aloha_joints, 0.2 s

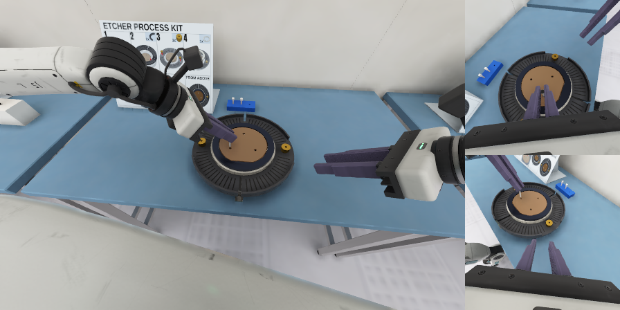R joints 92 74 -83 138 -90 56 10, 397 -139 114, 37 53 -77, 82 -57 0, 33. L joints 104 63 -98 134 -98 52 26, 426 104 114, 41 -50 -76, -77 -64 1, 9. Torso joints 312. Camera 142 19 413, 59 16 -79, 26 -97 0
[1.823, 1.105, -1.704, 2.344, -1.704, 0.905, 0.452, 0.07, 1.605, 1.298, -1.456, 2.405, -1.568, 0.972, 0.181, 0.26, 0.312]

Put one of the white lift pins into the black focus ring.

[1.815, 1.105, -1.709, 2.344, -1.716, 0.901, 0.453, 0.00, 1.605, 1.298, -1.456, 2.405, -1.569, 0.972, 0.181, 0.26, 0.312]
